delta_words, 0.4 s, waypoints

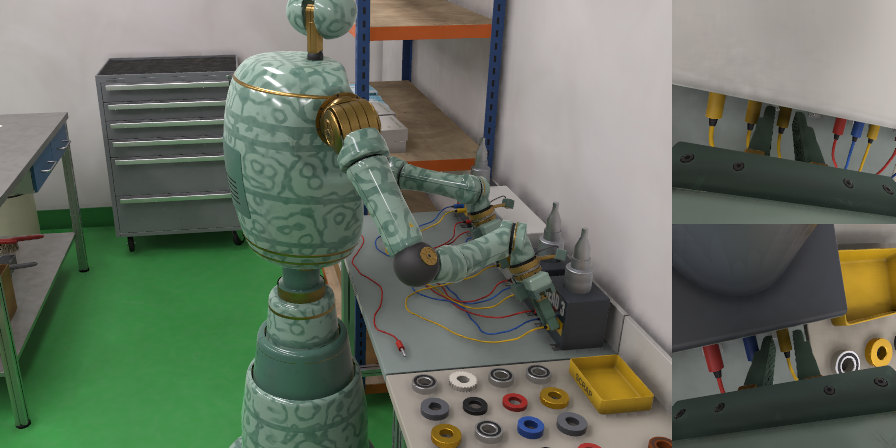R 474 851 1426, 41 86 -31, 13 -39 -91, 22. L 431 851 1736, 40 89 -22, 14 -30 -95, 22. Base. Camera 908, 0 39 92, 100 0 0

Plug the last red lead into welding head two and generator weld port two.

R left 68 up 39 away 7 tipaway 4 cw 17 L left 78 up 39 away 69 tipaway 3 ccw 17 tipleft 1
